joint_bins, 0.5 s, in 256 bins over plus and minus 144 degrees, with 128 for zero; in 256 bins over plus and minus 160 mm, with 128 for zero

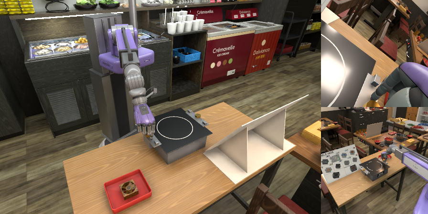R joints 32 83 100 8 -47 -15, 646 -331 112, -1 -1 -100, 94 -35 -1, 18, tips 15 21 122, 15 74 123, 6 35 85, -9 32 77, -18 32 68. Torso joints 706. Base. Camera 1140 -760 668, -59 60 -54, 71 70 0

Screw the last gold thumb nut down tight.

133 129 204 147 99 72 50 128 128 128 128 128 128 128 128 128 128 128 128 128 128 128 128 128 128 128
